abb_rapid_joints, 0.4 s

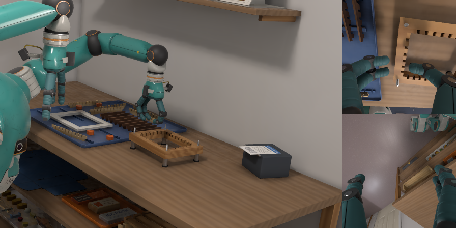R joints 67 143 2 108 -31 109 122, 292 -329 270, 0 0 -100, 0 100 0, 126, tips 0 -75 146, 12 74 147, -12 74 147. L joints 147 76 -101 94 -66 90 -5, 543 242 87, 0 0 -100, 64 -77 0, 32, tips 0 25 130, 12 -24 131, -12 -24 131. Torso joints 305. Base. Camera 496 -1645 637, 6 96 -26, 99 -3 11
T_ROB_R: MoveAbsJ [67.1,142.8,2.1,107.7,-31.4,108.6,121.7], vmax, fine, tool0;
T_ROB_R: g_MoveTo 126.1;
T_ROB_R: Set_thumb [0.0,-74.9,145.6];
T_ROB_R: Set_index [11.5,73.6,146.7];
T_ROB_R: Set_middle [-11.5,73.6,146.7];
T_ROB_L: MoveAbsJ [146.9,76.1,-100.7,94.3,-65.8,90.0,-4.6], vmax, fine, tool0;
T_ROB_L: g_MoveTo 31.7;
T_ROB_L: Set_thumb [0.0,25.0,129.6];
T_ROB_L: Set_index [11.5,-23.6,130.7];
T_ROB_L: Set_middle [-11.5,-24.0,131.0];
Set_torso [305.4];
Set_base [0.0,0.0,0.0];

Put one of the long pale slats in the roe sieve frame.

T_ROB_R: MoveAbsJ [67.2,142.7,2.0,107.7,-31.4,108.6,121.7], vmax, fine, tool0;
T_ROB_L: MoveAbsJ [148.1,87.5,-100.0,101.2,-67.2,93.7,-7.8], vmax, fine, tool0;
T_ROB_L: g_MoveTo 16.5;
T_ROB_L: Set_thumb [0.0,16.9,129.6];
T_ROB_L: Set_index [11.5,-14.3,130.7];
T_ROB_L: Set_middle [-11.5,-14.6,131.0];
Set_base [0.0,0.1,0.0];
